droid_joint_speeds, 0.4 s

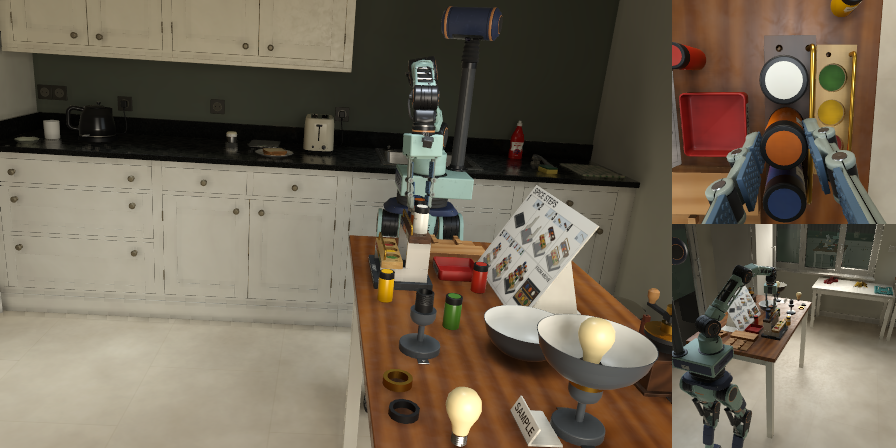R joints 23 44 19 63 -11 70 -21, 657 -126 228, 9 3 -100, 27 -96 0, 38. Torso joints 410. Base. Camera 2252 -394 624, -96 2 -29, 1 100 6

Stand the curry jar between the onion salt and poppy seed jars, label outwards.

[0.00, 0.01, 0.00, 0.01, 0.00, -0.03, 0.00, 0.79, 0.000, 0.000, 0.000, 0.000]
